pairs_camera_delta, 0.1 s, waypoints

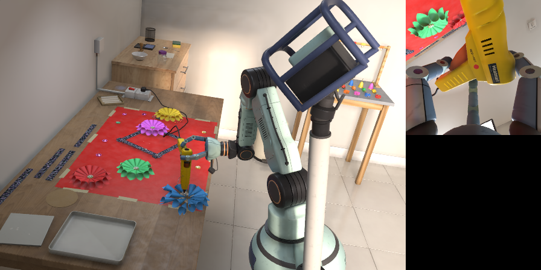R -78 55 1619, -100 0 -7, 6 -55 -83, 73, tips 0 -51 146, 61 33 147, -11 6 145. Base. Camera 1722, 13 -88 -45

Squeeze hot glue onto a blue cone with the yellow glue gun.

position x=+0 y=+0 z=+0 rotation rx=-0.2 ry=+0.2 rz=-0.6 grip=-13 thumb thumb_x=-1 thumb_y=+9 thumb_z=-1 index index_x=-4 index_y=-3 index_z=+2 middle middle_x=+3 middle_y=-5 middle_z=-2 | base forward=+0 left=+0 turn_left=+0.0
